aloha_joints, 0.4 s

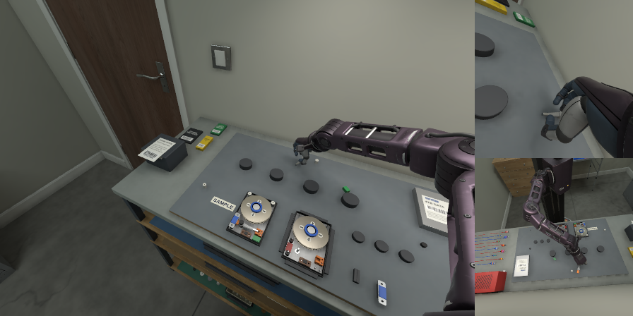R joints 97 45 -120 76 80 -34 36, 631 -249 898, 0 2 -100, 99 11 0, 12, tips 14 22 90, 15 56 92, 5 36 62, -8 34 55, -18 32 50. Torso joints 645. Base. Camera 134 -7 1372, 73 -3 -68, -5 -100 0
[1.699, 0.779, -2.100, 1.327, 1.398, -0.586, 0.631, 0.14, 0.014, 0.022, 0.090, 0.015, 0.056, 0.092, 0.005, 0.036, 0.062, -0.008, 0.034, 0.055, -0.018, 0.032, 0.050, 0.645, 0.000, 0.000, 0.000]

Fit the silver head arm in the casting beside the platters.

[1.511, 0.673, -1.892, 0.836, 1.832, -0.627, -0.080, 0.15, 0.014, 0.022, 0.090, 0.015, 0.056, 0.092, 0.005, 0.036, 0.062, -0.009, 0.034, 0.054, -0.017, 0.032, 0.049, 0.645, 0.000, 0.000, 0.000]
